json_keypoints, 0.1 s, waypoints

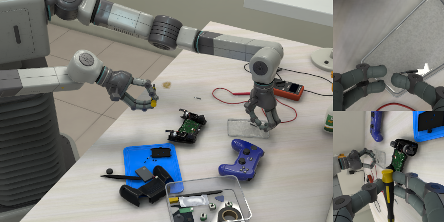R 492 424 877, 34 80 -50, -15 -48 -86, 10, tips 0 -14 144, 12 13 146, -12 13 145. L 609 761 763, 11 5 -99, -94 -32 -12, 6, tips 0 12 129, 12 -10 130, -12 -11 130. Camera 1587 58 1738, -74 28 -62, 35 94 1
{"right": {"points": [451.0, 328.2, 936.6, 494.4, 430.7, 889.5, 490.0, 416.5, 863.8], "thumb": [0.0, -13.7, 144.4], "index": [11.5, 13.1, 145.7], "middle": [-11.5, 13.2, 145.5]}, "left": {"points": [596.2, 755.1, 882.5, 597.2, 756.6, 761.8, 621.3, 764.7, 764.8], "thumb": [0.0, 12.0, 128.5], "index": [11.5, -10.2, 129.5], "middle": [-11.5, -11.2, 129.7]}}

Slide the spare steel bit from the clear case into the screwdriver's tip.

{"right": {"points": [451.4, 328.0, 935.8, 494.0, 428.2, 884.4, 491.0, 418.6, 867.2], "thumb": [0.0, 13.7, 129.2], "index": [11.5, -10.3, 133.8], "middle": [-11.5, -12.4, 132.8]}, "left": {"points": [600.7, 762.7, 889.7, 593.5, 761.8, 768.9, 623.3, 767.6, 770.9], "thumb": [0.0, 14.4, 129.3], "index": [11.5, -13.6, 130.9], "middle": [-11.5, -12.7, 129.9]}}
